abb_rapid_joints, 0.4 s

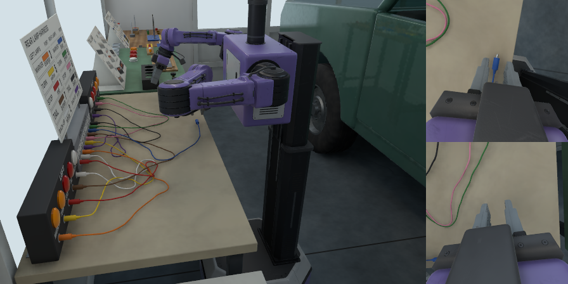R joints 102 111 85 136 -73 -89 53, 399 -412 119, 42 0 -91, -1 -100 0, 30. L joints 90 11 83 127 -90 -68 49, 241 -142 60, 0 -49 -87, -100 1 0, 30. Torso joints 716. Base. Camera 433 1210 626, -17 -87 -46, -98 19 0
T_ROB_R: MoveAbsJ [101.8,110.5,85.3,135.8,-73.0,-89.0,53.0], vmax, fine, tool0;
T_ROB_R: g_MoveTo 29.5;
T_ROB_L: MoveAbsJ [90.0,11.0,82.8,126.7,-90.4,-68.0,49.0], vmax, fine, tool0;
T_ROB_L: g_MoveTo 30.0;
Set_torso [715.9];
Set_base [0.0,0.0,0.0];

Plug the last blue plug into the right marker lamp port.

T_ROB_R: MoveAbsJ [101.8,110.5,85.3,135.8,-72.9,-89.1,53.0], vmax, fine, tool0;
T_ROB_L: MoveAbsJ [87.0,10.6,79.8,125.6,-95.1,-66.4,48.1], vmax, fine, tool0;
Set_base [0.2,0.0,0.0];
